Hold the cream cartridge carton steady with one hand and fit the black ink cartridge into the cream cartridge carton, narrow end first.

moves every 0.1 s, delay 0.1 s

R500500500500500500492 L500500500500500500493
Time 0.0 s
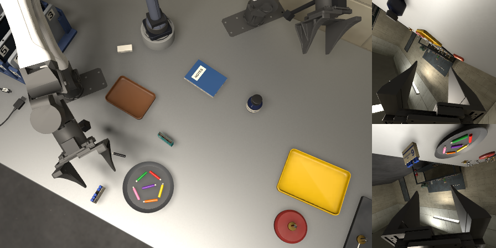C573 R450705281543543420588500547075 L589706363502532405594532513075

R501501501503499503500 L496502494503502500500
R504503503508498506485 L490505486507506501488
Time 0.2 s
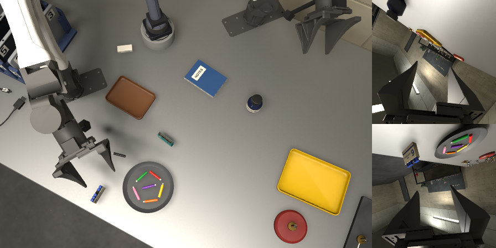C573 R450706282542544421588500547067 L589706363501534406594532513068

R507506505515496512500 L482506473511511501500
R509509508520494518491 L476504460514514499493
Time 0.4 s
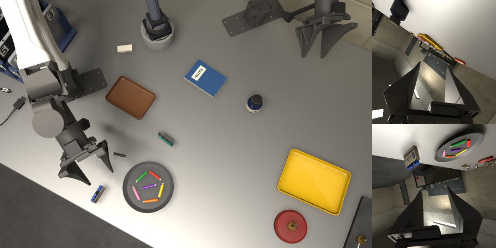C573 R451707282541554427587501549058 L585708358494541409594533508061

R509510511523492522500 L471499451514515497500
R507511515523490524492 L468495448511513496493
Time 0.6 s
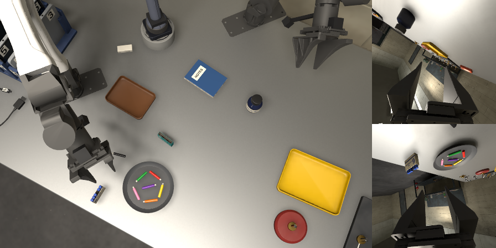C573 R453709284536570439584505554049 L579709349485550415595530501054

R505512517522489525500 L465494448508511495500
R504512518521489526491 L462494449506510495494
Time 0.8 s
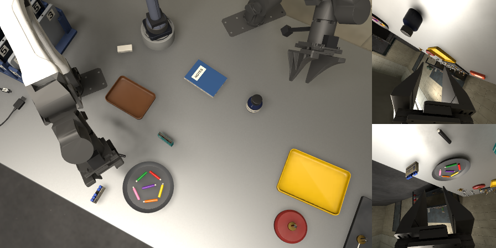C573 R454711288527584453578509562041 L572707339479555419596527494047

R503511517520488526500 L461494450505509495500
R503510516519487527492 L459494451503508495493
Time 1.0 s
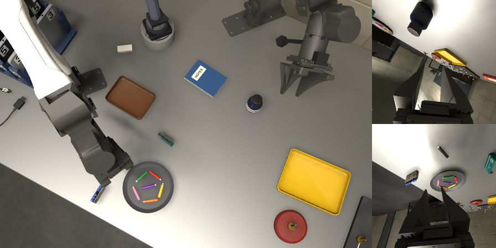C573 R455713290518592464573512567032 L566707332477558422596525490041

R503509515518486527500 L458495455502507495500
R503509514517485527500 L456497456501507495500
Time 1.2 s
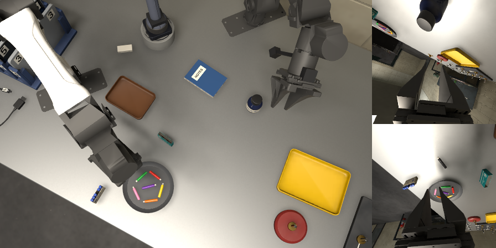C573 R456715294500598481561516577024 L556705321474561425596522484034

R502509513516484527500 L454498459500507496500
R501509513515484527500 L451500462500507496500
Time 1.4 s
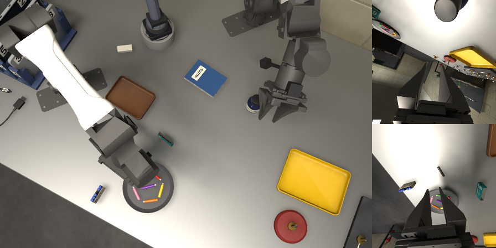C573 R456717296488599489553516583024 L549705315473562426596519481034

R503510511514484525500 L452499468500506497500
R504511509512486522500 L458498473499505497500
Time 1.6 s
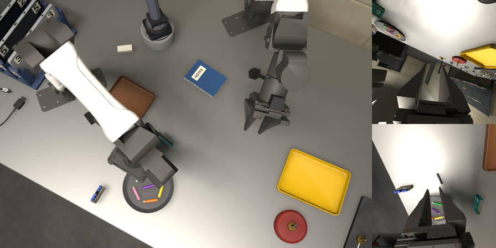C573 R457718299471596497541516590024 L540705308471563428596517476034

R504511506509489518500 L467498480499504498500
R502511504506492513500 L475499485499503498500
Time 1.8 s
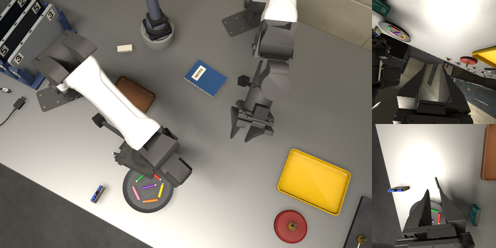C573 R458721301455590501528513595024 L531705303469563429595515472034

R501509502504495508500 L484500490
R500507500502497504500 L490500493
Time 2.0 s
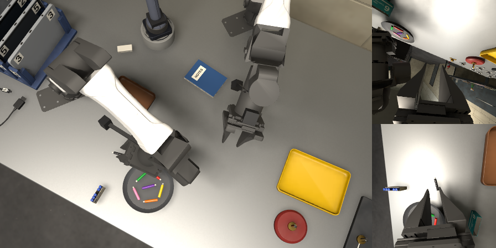C573 R458723301450587502524511596024 L527705301469563429595514471034

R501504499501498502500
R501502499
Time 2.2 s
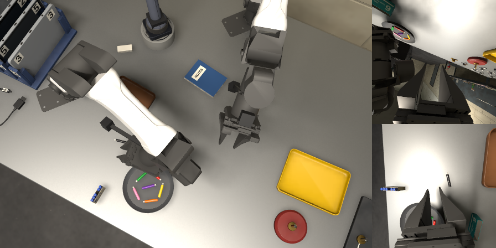C573 R458724301449586502523511597024 L526705301469564429595514471034

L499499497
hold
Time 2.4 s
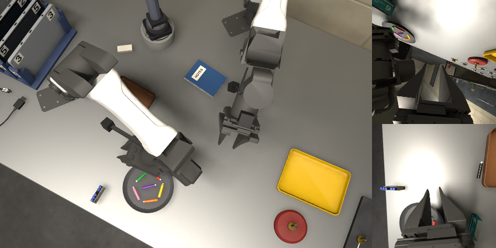C573 R458724301449586502523511597024 L526705301469564429595514471034

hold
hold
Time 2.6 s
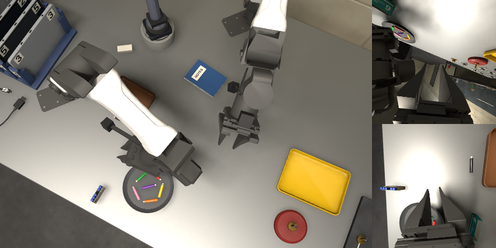C573 R458724301449586502523511597024 L526705300469564429595514471034

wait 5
R499495505501504499500
R498490513502510497500
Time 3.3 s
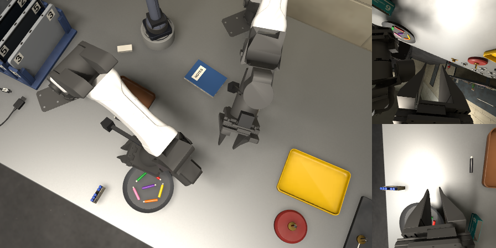C573 R458724302450586504525510596024 L526705300469564429595514471034

R499486525504517495500
R497485532506523494500
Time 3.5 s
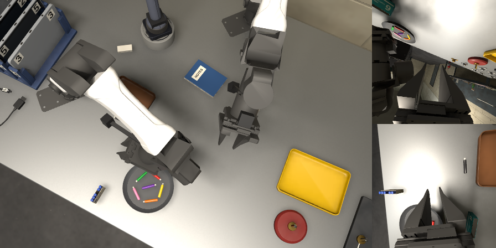C573 R458721306453588511535507593024 L526705300469564429595514471034

R495488537507526494500
R495494538508526495500
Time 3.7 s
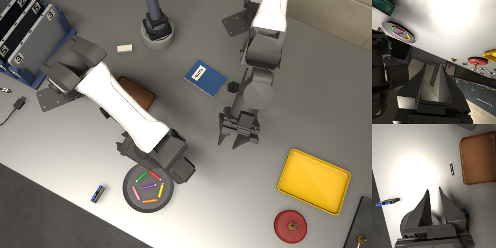C573 R457719313460589523551501586024 L526705300469564429595514471034

R497500535508523497500
R499505529507520498500
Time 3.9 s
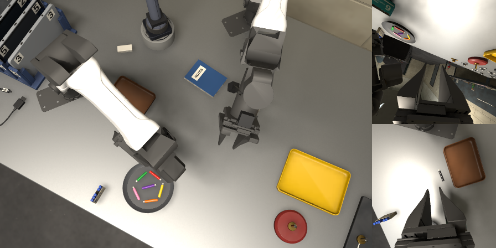C573 R456719320467588534565495576024 L526705300469564429595514471034

R500508520504515498500
R500509513502510498500
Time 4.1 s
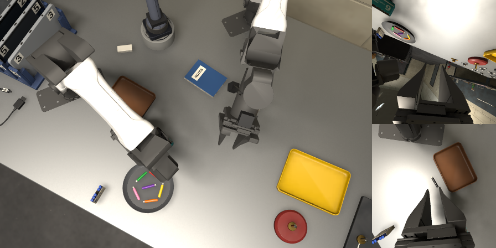C573 R456721325472587541572492568024 L526705300469564429595514471034

R499508506501505499500
R499505502
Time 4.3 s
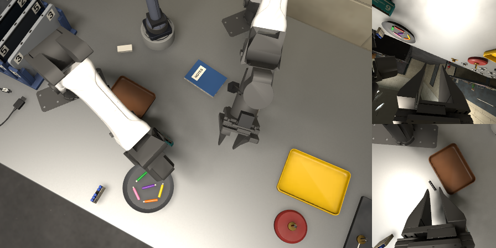C573 R456722326474587543575491566024 L526705300469564429595514471034

hold
hold
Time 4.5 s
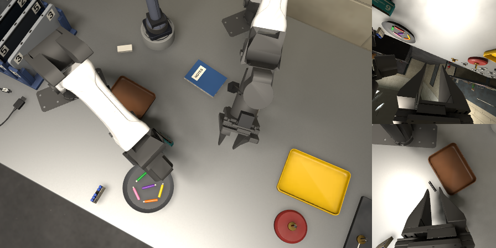C573 R456723326474587542575491565024 L526705300469564429595514471034

R500501500
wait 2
R499507503501501500500
R497514504501502500500
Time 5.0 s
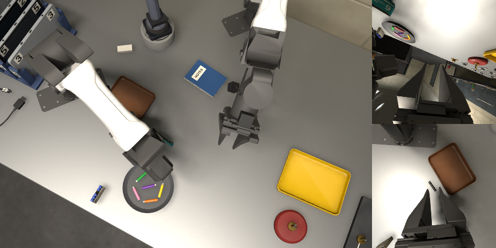C573 R456723326474587543575490565024 L526705300469564429595514471034

R496520504
R496522503501501500497
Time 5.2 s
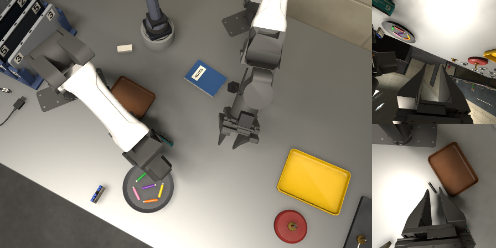C573 R455727327474586543576490564024 L526705300469564429595514471034

R497520502
R499516501
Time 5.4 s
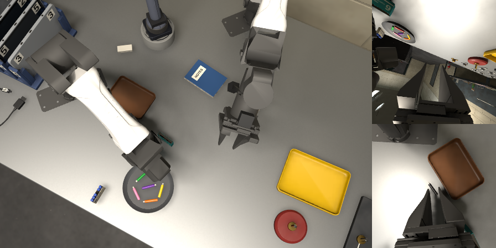C573 R454731328474586544576490564021 L526705300469564429595514471034

R500509501
R500506500
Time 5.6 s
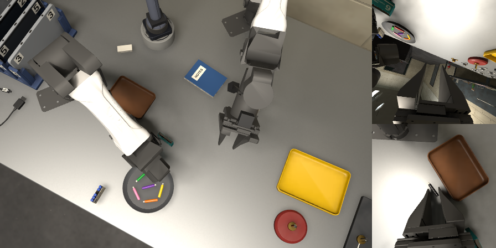C573 R455732328474586544576490564021 L526705300469564429595514471034

R500506500500501500486
hold
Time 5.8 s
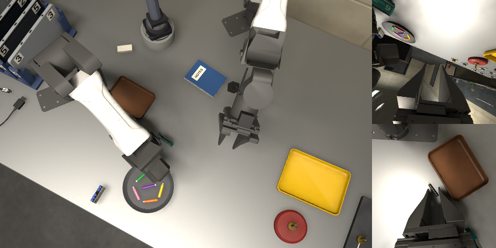C573 R454731328474586545576490564006 L526705300469564429595514471034

R500508498499500500497
hold
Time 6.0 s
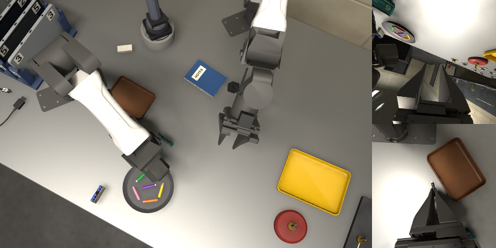C573 R454730329473585545576490564000 L526705300469564429595514471034

R501512496498500499507
R501511497499500499500
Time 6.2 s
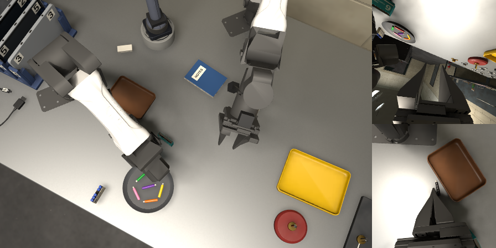C573 R455731328474586545576490564003 L526705300469564429595514471034

hold
R499505499
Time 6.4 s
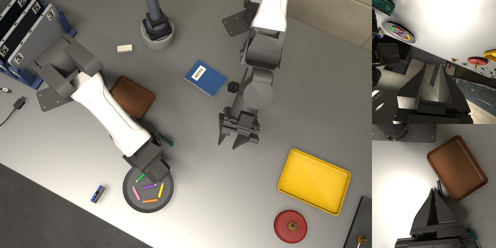C573 R455732328474585545576489564004 L526705301469564429595514471034

hold
R500500500500500500500 L500500500500500500500
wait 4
R501494499499500500500
R503488498497500500508
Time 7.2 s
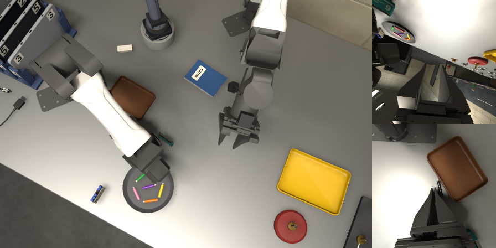C573 R455731328474585545576490564004 L526705300469564429595514471034

R508486497494500500500
R513488497492499500513
